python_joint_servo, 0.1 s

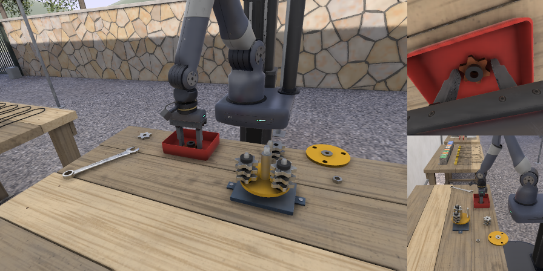R joints 19 39 115 0 25 -20, 368 -106 837, 0 0 -100, 1 -100 0, 55. Torso joints 519. Base. Camera 947 231 1210, -80 -39 -46, -41 91 -7
arm.servo_j([0.332, 0.681, 2.013, 0.000, 0.444, -0.346])
arm.gripper.move(0.055)
torso.move(0.519)
base.move(0.000, 0.000, 0.000)

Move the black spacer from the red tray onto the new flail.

arm.servo_j([0.330, 0.671, 2.014, -0.001, 0.451, -0.344])
